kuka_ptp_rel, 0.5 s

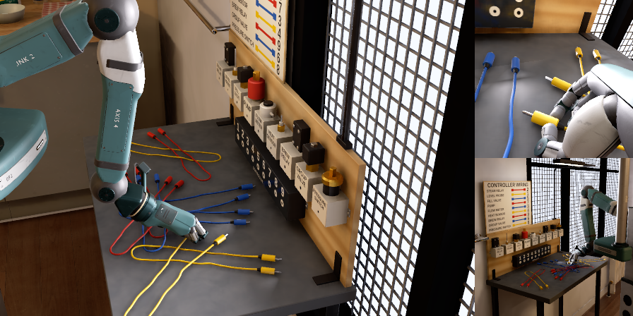R joints -12 57 136 -60 42, 468 122 -4, 20 46 -87, 94 -35 3, 0, tips 19 35 106, 19 56 107, 7 44 64. Torso joints 732. Base. Camera 722 -908 808, -12 86 -50, 99 14 0

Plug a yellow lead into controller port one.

PTP_REL {A1 -0.01, A2 -4.81, A3 2.73, A4 2.06, A5 0.00}
GRIP(0.0)
SET_thumb({thumb_x -0.7, thumb_y -10.0, thumb_z 6.5})
SET_index({index_x -1.7, index_y 8.5, index_z 6.1})
SET_middle({middle_x 0.0, middle_y 1.0, middle_z -1.5})
